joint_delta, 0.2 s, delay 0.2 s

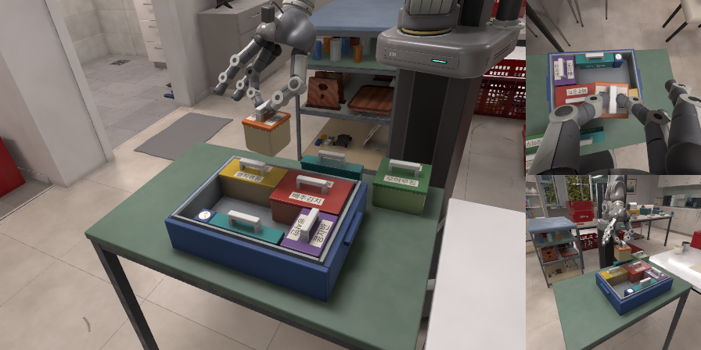R joints -27 15 -37 124 45 18 25, 633 -47 1008, 55 -1 -84, 14 -98 10, 8, tips 0 -17 175, 30 95 176, 0 13 177, -30 94 177. Torso joints 740. Camera 1091 445 1287, -55 -62 -56, -71 70 -9

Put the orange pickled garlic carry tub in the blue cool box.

R515582570403528530469492t500518492i500500500m500474487r500500500
